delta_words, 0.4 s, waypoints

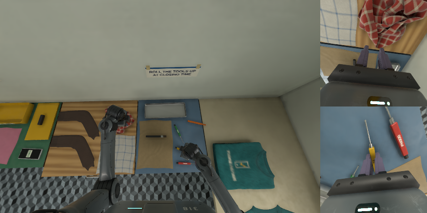R 170 900 6, 0 100 0, -44 0 -90, 13. L -237 804 197, 0 100 0, 0 0 100, 30. Base. Head 0 69. Camera 919, 0 93 36, 100 0 0

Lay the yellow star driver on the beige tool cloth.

R left 63 up 49 away 23 ccw 8 close 13 L right 0 B500500500
